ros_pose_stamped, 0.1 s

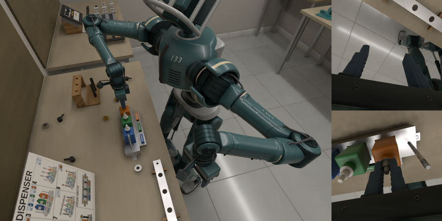R 321 -116 962, 0 0 -100, -26 -97 -1, 13. L 258 409 1061, 0 -1 -100, 0 -100 1, 60. Base. Camera 480 600 1687, -33 -58 -74, -86 51 -2
right_pose: {position: {x: 0.3213, y: -0.1160, z: 0.9622}, orientation: {x: -0.991, y: 0.131, z: -0.002, w: 0.002}}
right_gripper: {position: 0.0129}
left_pose: {position: {x: 0.2583, y: 0.4094, z: 1.0608}, orientation: {x: 1.000, y: 0.001, z: -0.001, w: 0.003}}
left_gripper: {position: 0.0597}
base: {forward: 0.0000, left: 0.0000, turn_left: 0.000}

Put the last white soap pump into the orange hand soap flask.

right_pose: {position: {x: 0.3213, y: -0.1162, z: 0.9596}, orientation: {x: -0.991, y: 0.132, z: -0.002, w: 0.003}}
right_gripper: {position: 0.0098}
left_pose: {position: {x: 0.2584, y: 0.4094, z: 1.0606}, orientation: {x: 1.000, y: 0.001, z: -0.001, w: 0.003}}
base: {forward: -0.0001, left: 0.0000, turn_left: 0.000}
